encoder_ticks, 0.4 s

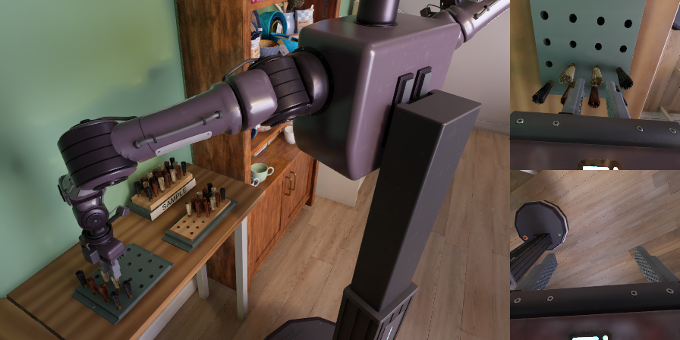R joints 38 141 -50 108 -77 36 76, 192 -588 491, 0 0 -100, 0 -100 0, 110. L joints 51 77 -91 78 -50 0 24, 357 529 96, 0 0 -100, -92 -39 0, 29. Torso joints 936. Base. Camera -357 597 839, 65 -51 -56, -61 -79 1
2478,3648,1481,3279,1168,2455,2911,110,2631,2929,1010,2939,1481,2044,2316,29,936,0,0,2048

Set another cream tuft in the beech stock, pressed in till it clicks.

2478,3648,1481,3279,1168,2455,2911,110,2630,2929,1011,2943,1481,2040,2320,29,936,0,0,2048
